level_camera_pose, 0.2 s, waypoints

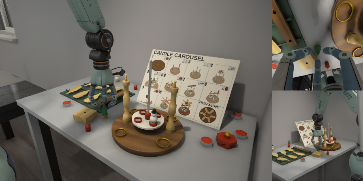R -128 329 620, 0 100 0, 11 0 -99, 36, tips 0 -26 147, 23 13 146, -22 13 146. Base. Camera 399, 0 40 92, 100 -1 0
R468582405500600500511500401036t500500500i500500500m500500500 B500500500

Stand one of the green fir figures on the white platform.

R468589405500600500511500401036
